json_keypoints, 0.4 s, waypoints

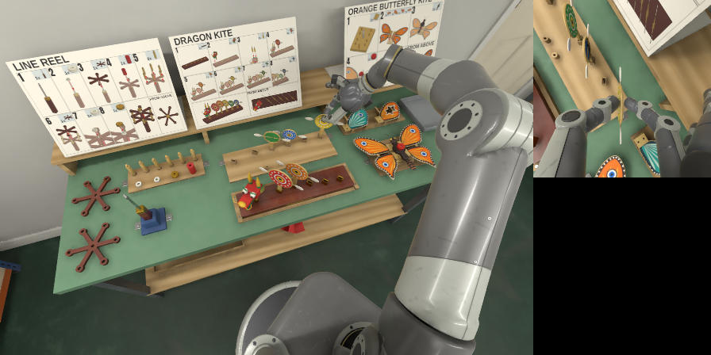R 642 447 136, -13 48 -87, 91 40 8, 6, tips 0 -16 176, 30 123 158, 0 13 178, -30 124 158. Base. Head 40 59. Camera -8 200 782, 39 33 -86, 64 -77 0
{"arm": {"points": [657.7, 389.6, 240.3, 629.6, 441.7, 135.1, 653.8, 452.3, 137.2], "thumb": [0.0, -16.4, 175.8], "index": [30.3, 123.1, 158.0], "middle": [0.0, 13.4, 178.0], "ring": [-30.3, 124.0, 157.7]}, "base": [0.0, 0.0, 0.000], "head": [0.693, 1.033]}

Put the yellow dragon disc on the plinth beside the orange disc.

{"arm": {"points": [657.7, 389.6, 240.4, 632.6, 442.9, 135.4, 650.8, 451.0, 137.0], "thumb": [0.0, -4.9, 171.9], "index": [30.3, 119.8, 160.8], "middle": [0.0, -3.7, 171.1], "ring": [-30.3, 119.6, 161.0]}, "base": [0.2, 0.0, 0.000]}
